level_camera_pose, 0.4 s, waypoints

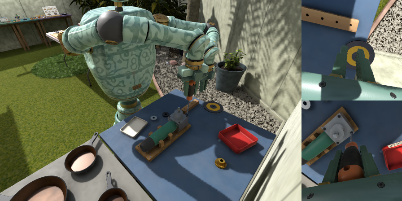R 152 374 568, -1 100 0, 95 1 31, 31. L 268 471 746, 0 100 0, 74 1 68, 17. Base. Camera 585, -3 58 81, 100 5 0
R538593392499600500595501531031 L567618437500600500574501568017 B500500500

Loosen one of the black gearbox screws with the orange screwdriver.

R538595392499600499579501562000
